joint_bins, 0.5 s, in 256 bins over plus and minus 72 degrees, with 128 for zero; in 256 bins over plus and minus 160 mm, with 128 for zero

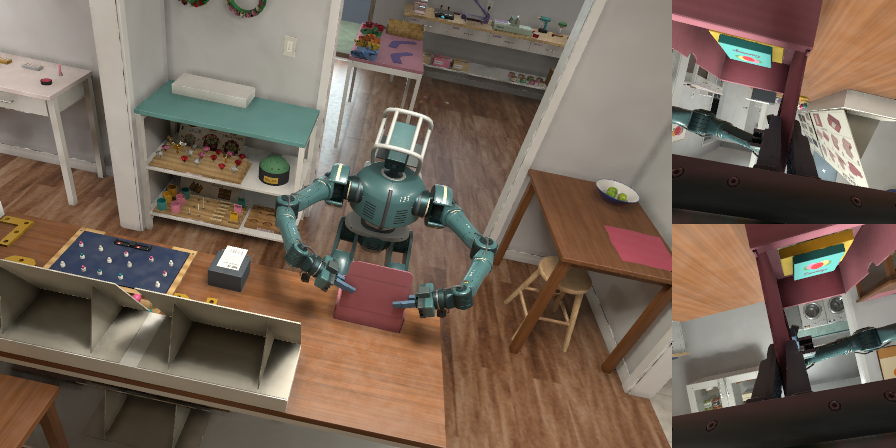R joints 96 30 -89 52 -26 73 -74, 609 -80 157, -1 91 -41, -100 0 1, 7. L joints 97 29 -96 52 -20 71 -79, 609 74 136, -2 -91 -42, 100 -2 0, 8. Torso joints 242. Base. Camera 1743 -128 1233, -80 -3 -59, -15 98 16

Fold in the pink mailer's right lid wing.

128 128 128 128 128 128 128 30 128 128 128 128 128 128 128 15 128 128 128 128
